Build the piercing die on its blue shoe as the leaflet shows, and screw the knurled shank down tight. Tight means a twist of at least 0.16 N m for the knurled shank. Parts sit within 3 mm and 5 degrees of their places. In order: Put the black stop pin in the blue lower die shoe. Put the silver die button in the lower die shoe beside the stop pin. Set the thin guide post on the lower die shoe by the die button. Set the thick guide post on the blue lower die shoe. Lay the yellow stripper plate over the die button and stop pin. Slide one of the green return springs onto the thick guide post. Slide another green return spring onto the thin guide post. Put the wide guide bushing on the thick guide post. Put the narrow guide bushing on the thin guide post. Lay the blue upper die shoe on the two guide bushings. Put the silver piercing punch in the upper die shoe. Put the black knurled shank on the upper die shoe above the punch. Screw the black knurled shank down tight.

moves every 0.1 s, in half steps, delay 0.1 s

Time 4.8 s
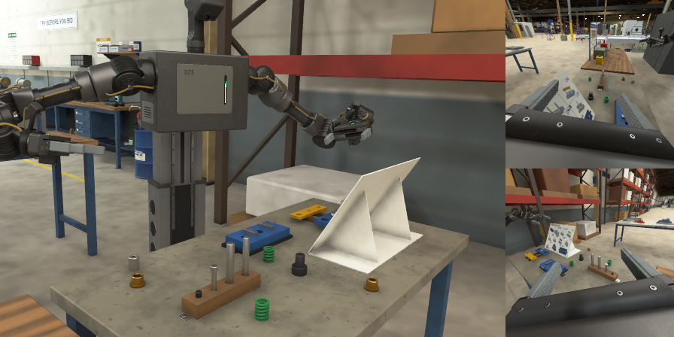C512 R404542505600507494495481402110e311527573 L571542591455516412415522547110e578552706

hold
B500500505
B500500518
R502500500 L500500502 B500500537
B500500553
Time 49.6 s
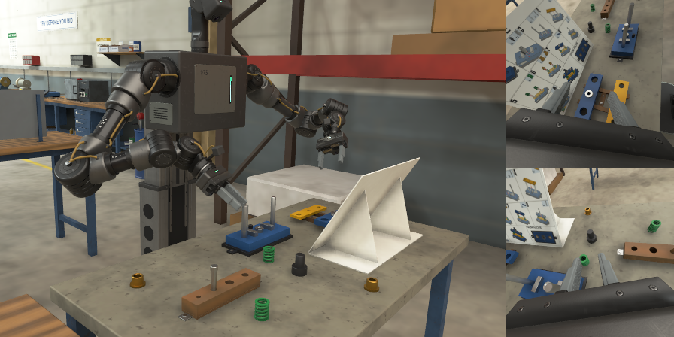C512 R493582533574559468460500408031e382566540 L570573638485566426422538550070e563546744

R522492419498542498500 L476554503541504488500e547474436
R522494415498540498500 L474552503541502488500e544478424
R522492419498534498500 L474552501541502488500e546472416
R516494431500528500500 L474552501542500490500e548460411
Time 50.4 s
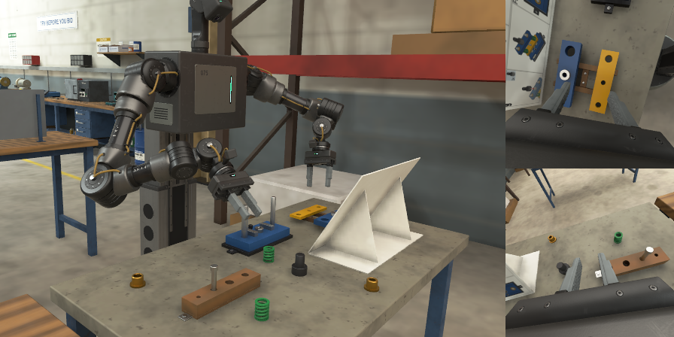C512 R500581508556558441428499431031e396573543 L561594638495595470427517567070e580533715

L474570507540494494500e512470383
R502498500 L478570505534494496500e501482396
L484560505524496497500e496492426
L490544503e496500460
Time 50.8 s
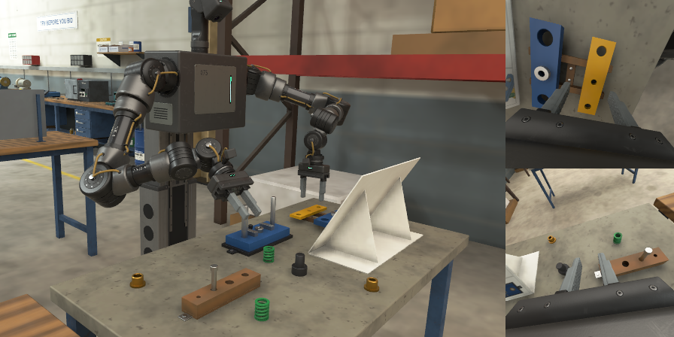C512 R500580508556557440428499431031e396573543 L556605639499600493426504567070e584526694

L496526502e499498484
L498512500e502492494
L500504500e504486496
Le504486496
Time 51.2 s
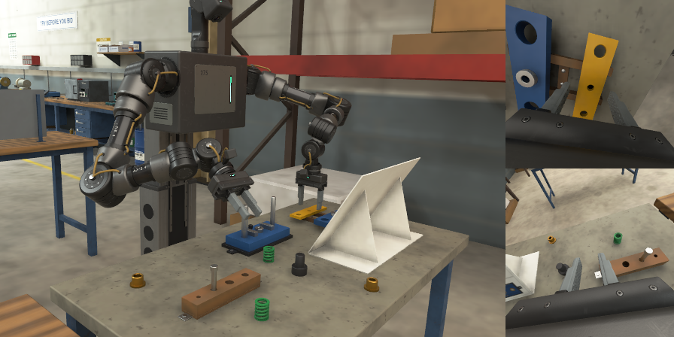C512 R500580508556557440428499431031e396573543 L555613639500600500425500566070e583526688

hold
hold
hold
hold
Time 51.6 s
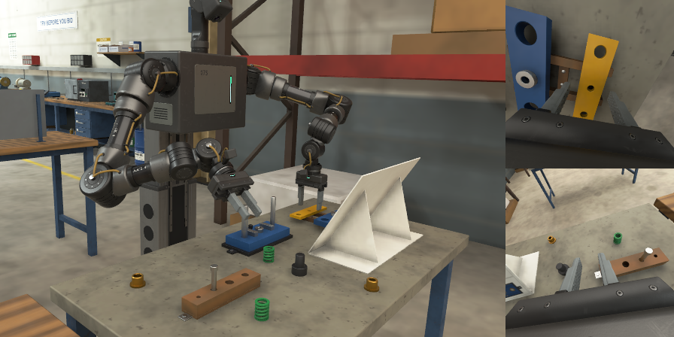C512 R500580508556557440428499431031e396573543 L555613639500600500425500566070e584524688

hold
L498508500500498500500e502496500
L498516502e500498496
L498522502e500498494
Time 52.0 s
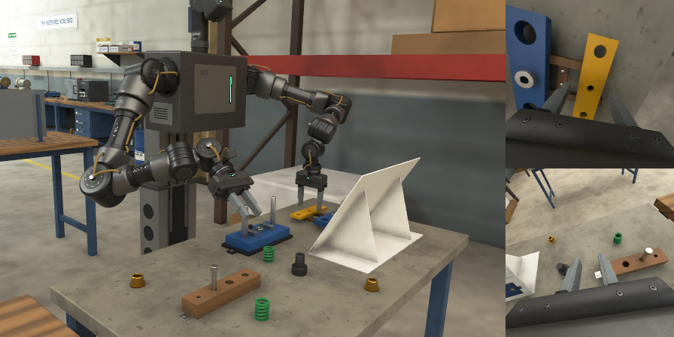C512 R500580508556557440428499431031e396573543 L555614639500600500425500566070e584524688

L498524502500500500488e500500494
L498520500
L500516500
hold
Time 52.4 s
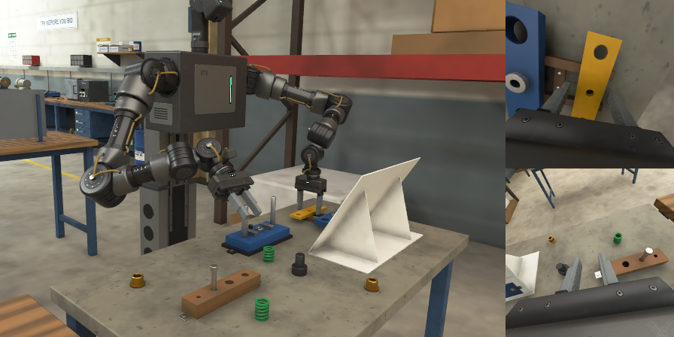C512 R500580508556557440428499431031e396573543 L554618639500600500425500566070e583524686

hold
hold
L500500500500500500478
hold
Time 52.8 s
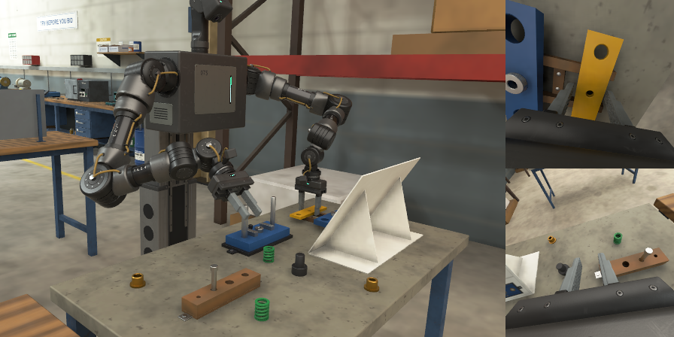C512 R500580508556557440428499431031e396573543 L555619640500600500425500566058e583524686

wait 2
L498496500
L498480498
L496458496e507462490
L491426484e513426473
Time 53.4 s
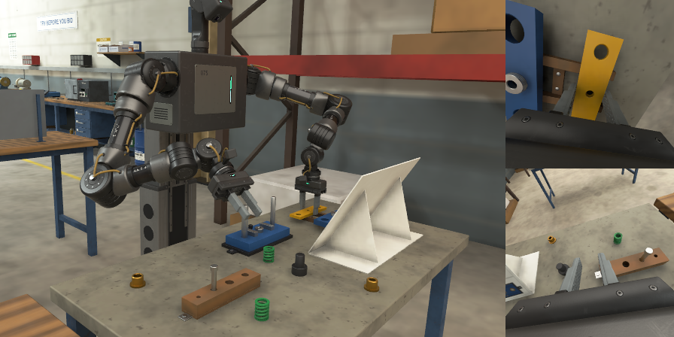C512 R500580508556557440428499431031e396574543 L554618640500600500425500566048e583524686

L481398475e510396451
L472386461e503380436
L466388454e493382432
L461402446e482404429
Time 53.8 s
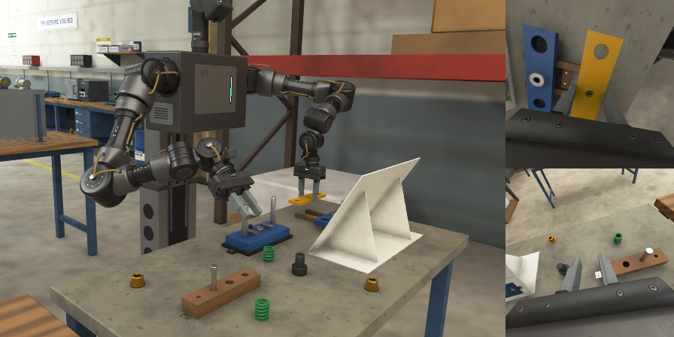C512 R500580508556557440428499431031e396573543 L552602636500600500424500566048e585508679

L455416438e474422425
L446432425e464428414
L437446413e451438400
L431462403e441458395
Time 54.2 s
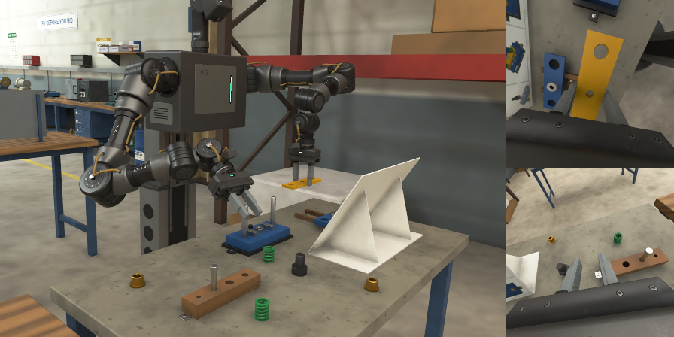C512 R500580508556557440428499431031e396573543 L544586624500600500424500566048e580492665

L425474398e437480397
L425486398e435494403
Re502506506 L427490398e427500408
L427494400e423502412
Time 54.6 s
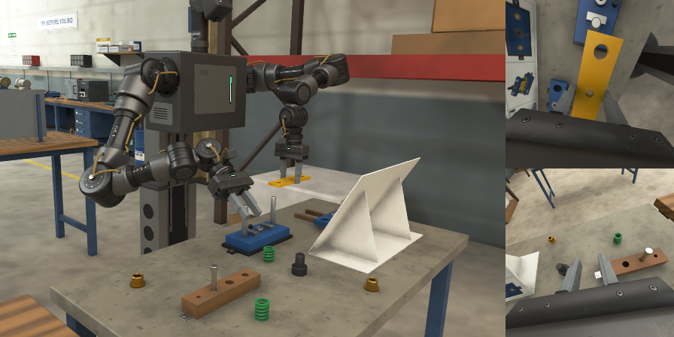C512 R500581508556557440428499431031e396573543 L530581606500600501425500566048e568487645

L425494398e418504416
L425494398e412504420
L427496402498500500500e410504429
L438506415e417510440
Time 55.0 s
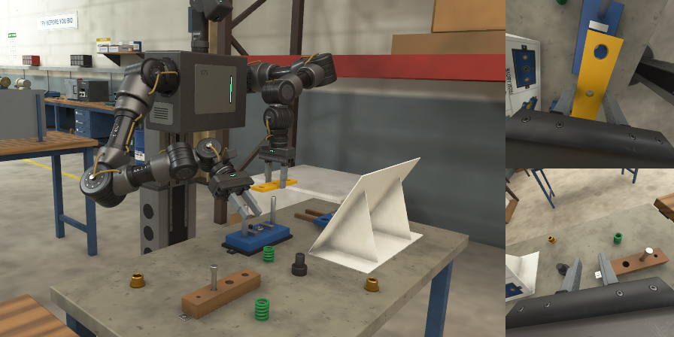C512 R500580508556557440428499431031e396573543 L516581586500600501425500566048e553488628

L450518432e430516454
Re502504504 L474526461
Re502502502 L489526485
L502516500
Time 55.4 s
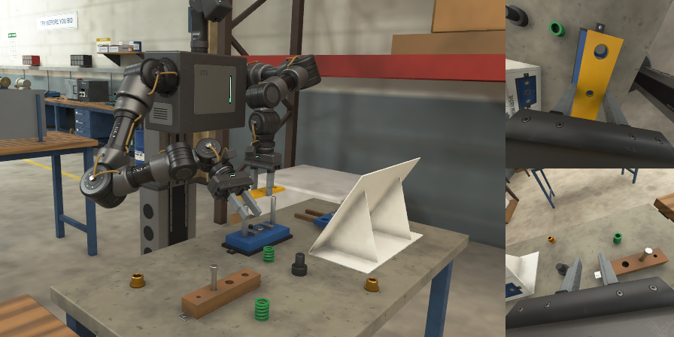C512 R500581508556557440428499431031e396574544 L506584572500600500425500566048e539491618

hold
L500498502
hold
hold
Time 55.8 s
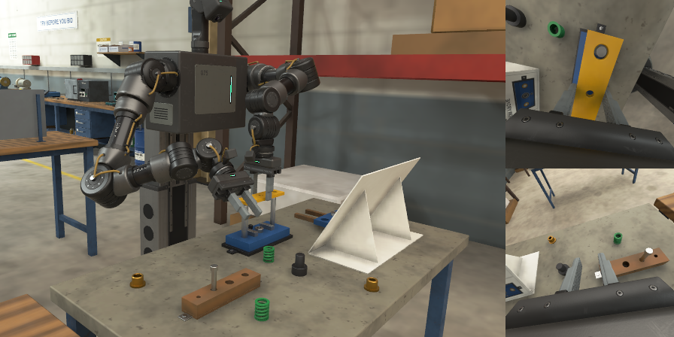C512 R500580508556557440428499431031e396574544 L506587572500600500425500566048e538493618

L500498502
L498502504
L498506504500502500500
L498508502
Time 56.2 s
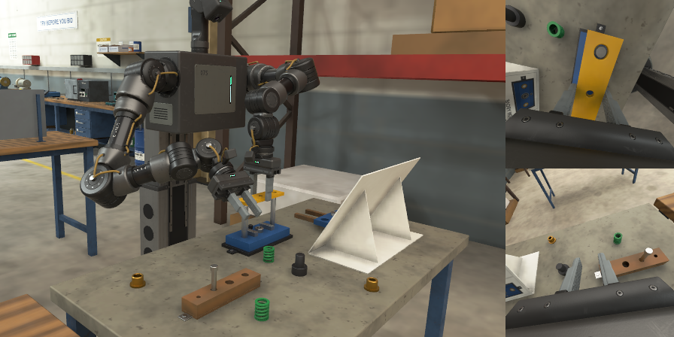C512 R500580508556557440428499431031e396574544 L506587572500600500425500566048e538493618

L500506500
L500506500
L500504502
L500504502
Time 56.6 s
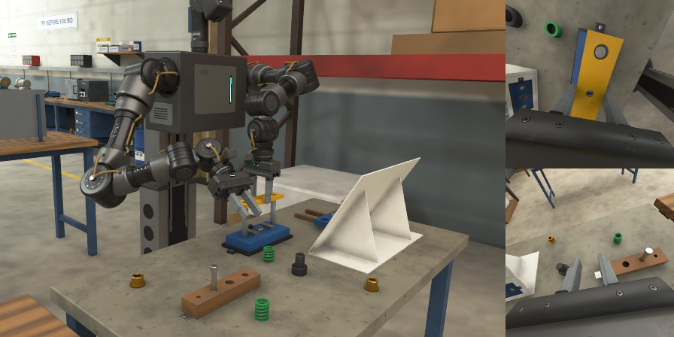C512 R500581508556557440428499431031e396574544 L506590572500600500425500566048e538494618

L500502502
hold
hold
hold
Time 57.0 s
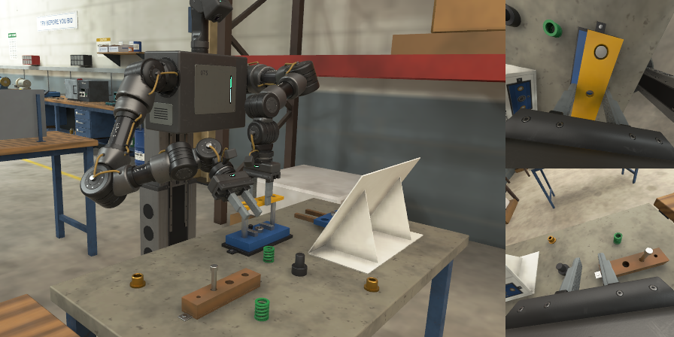C512 R500580508556557440428499431031e396574544 L506591573500600500425500566048e538495618

L500510502
L500526502
L498552502
L498566500500498500500
L498572500
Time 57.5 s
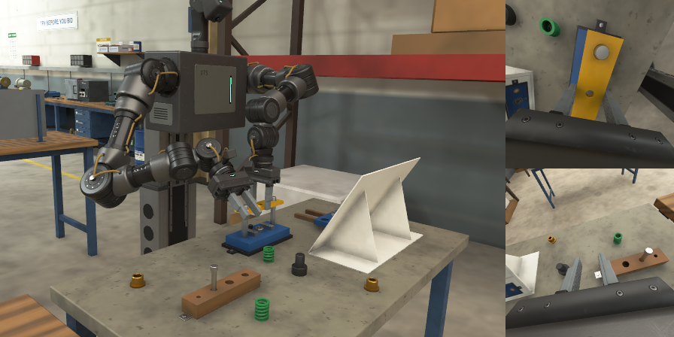C512 R500580508556557440428499431031e396574544 L506596573500600500425500566048e537499617

L500560500
L500544502
L500532502500500500512
L500516502
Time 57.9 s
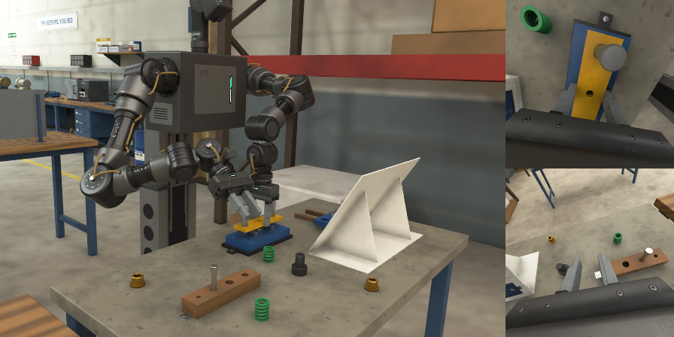C512 R500581508556557440428499431031e396574544 L506609573500600500425500566048e535508617

hold
hold
R500502502500498500523 L498496500
R503508510502494500500 L500480500
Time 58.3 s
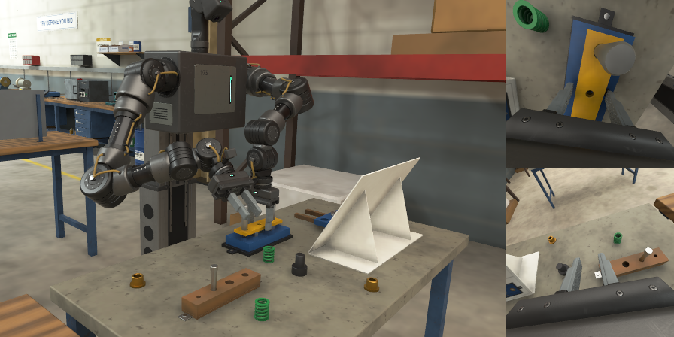C512 R500580508556557440428499431031e396574544 L506611573500600500425500566060e534510617

R507514522502486500500 L500460500
R510522536502476500500 L500432502
R512528543500468502500 L502414502
R512532545500462502500 L514408509498496500500
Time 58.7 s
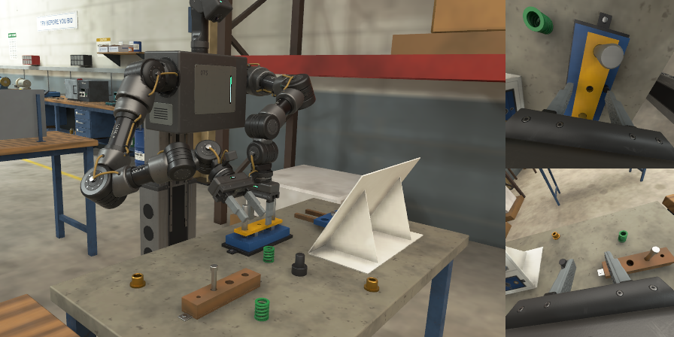C512 R501583511561558446434500425054e395575545 L506604573500600500425500566060e536505617

R512532543502458502500 L529416517496490502500
R512532541502458502500 L549426525490480509500
R512530541502458504500 L562434531485470513500
R512528541502458504500 L568446533483464513500
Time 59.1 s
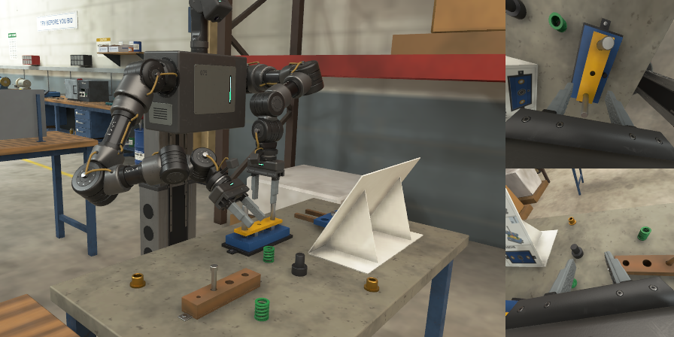C512 R503589519572559463455500411054e391572543 L510588575498600497421501561060e545494622

R512528539502456502500 L566454533481464511500
R510530540502456502500 L562464529481464511500
R508532538502458502500 L559470527478464509500
R510532538500458502500 L559474527478462509500
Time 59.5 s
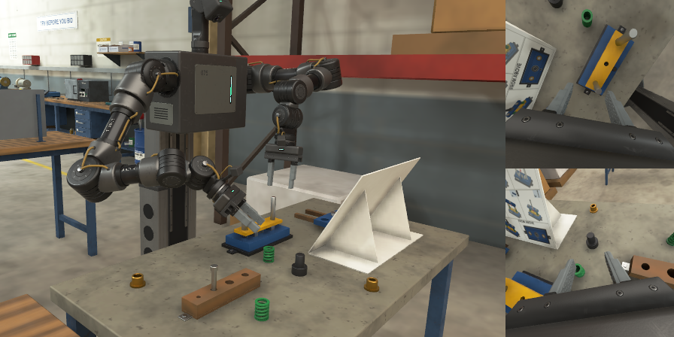C512 R505594526578560482477500403054e389568539 L521580581493599485410501544060e563491638

R512538539500458502500 L559476527478462507500
R516542537500464502500 L559478527478464505500
R516542531500472502500 L557478525478464503500
R513538521500482502500 L555478523476464503500
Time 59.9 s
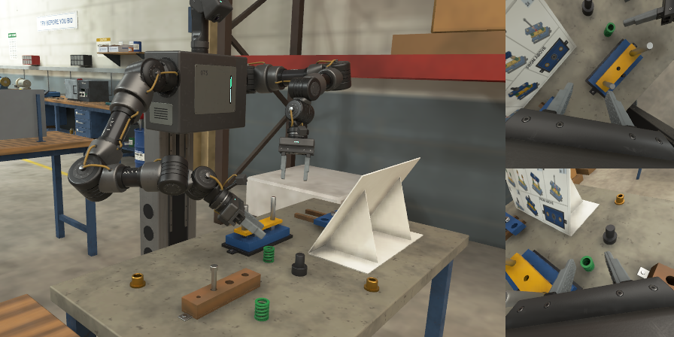C512 R508601534579562505507500400054e391567537 L534574586494595468402500518060e575492654

R511530511 L557478523476462501500
R508518506 L557480525478464499500
R504508504 L559480525478464497500e523500559
L559480527478464495500e519496557
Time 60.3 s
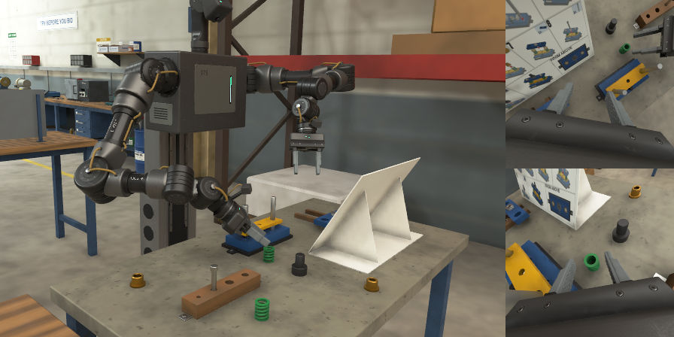C512 R510607537577562512515500401054e395569538 L545570591503588453400500494060e582493667

L561478527478462495500
L562478529478462493500
L566476529478462493500
L566476531478464491500
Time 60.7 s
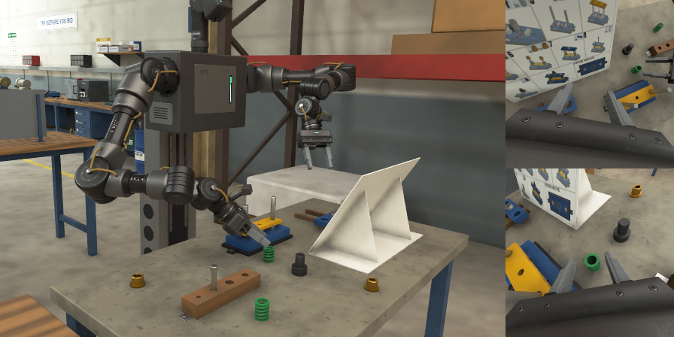C512 R510608537577562512515500401054e395569538 L556566596518581444405500470060e585493678

L568476533479464489500
L572474534479464487500
R500500500 L576474536481462487500
L580472540481464487500e503482524
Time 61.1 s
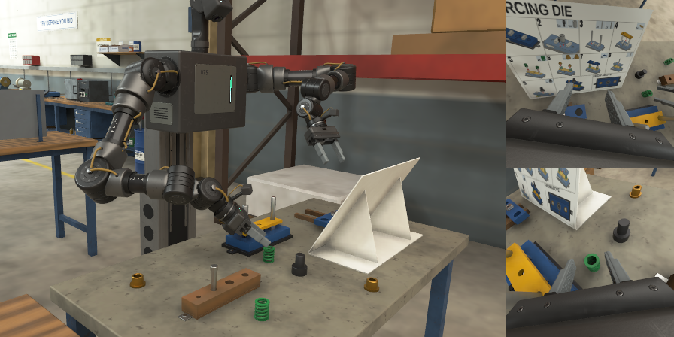C512 R510608537577562512515500401054e395569538 L567562601534572439413500451060e586492685

L584470544483464485500
L576474542487472487500
L562478535491478490500
L537488522
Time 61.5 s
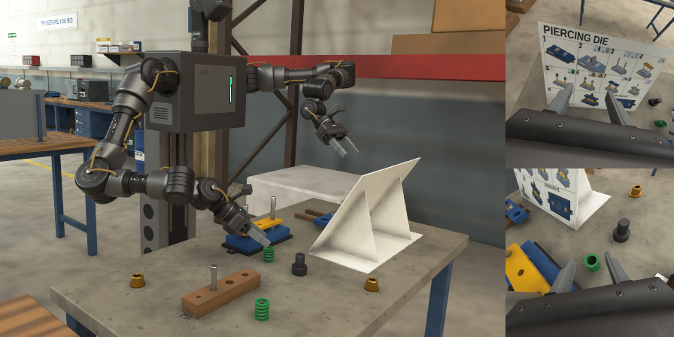C512 R510608537577562512515500401054e395569538 L582557608554561442427500432060e587489690

L516494507498494498500
hold
hold
hold
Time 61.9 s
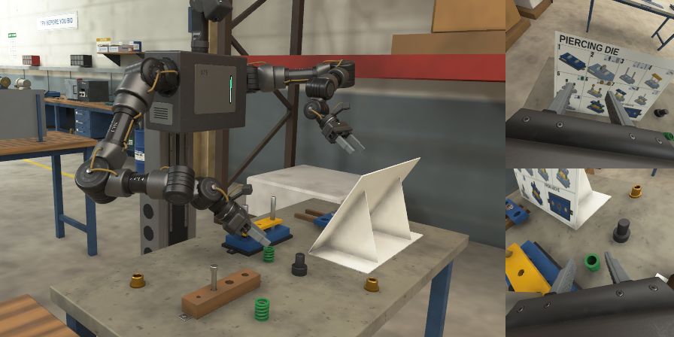C512 R510608537577562512515500401054e395569538 L589554612560557444432500427060e587489692

R506516502
R514532501 L500500502
R520544503
R520544501500502500488
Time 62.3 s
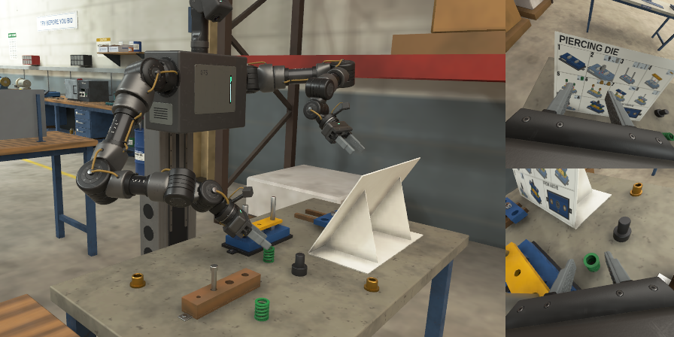C512 R511609537577562512515500401054e396570539 L589554612560557444432500427060e587489692

R514534501
R508520502
R504506502500500500500
hold
